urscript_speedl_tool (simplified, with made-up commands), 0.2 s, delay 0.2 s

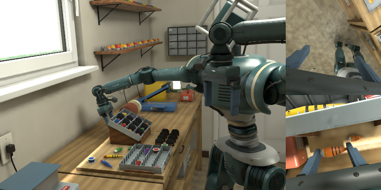R -204 521 1598, 31 95 -8, -24 0 -97, 61. L 215 227 820, 0 100 0, -39 0 92, 110. Base. Camera 603, -1 22 98, 100 5 0

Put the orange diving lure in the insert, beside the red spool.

right: speedl(in_tool([-0.019, 0.266, -0.007, 0.00, 0.00, 0.00]), a=5)
right: rq_move(137)
left: speedl(in_tool([0.000, 0.000, 0.000, 0.00, 0.00, 0.00]), a=5)
left: rq_move(0)
set_base([0.000, 0.000, 0.00])
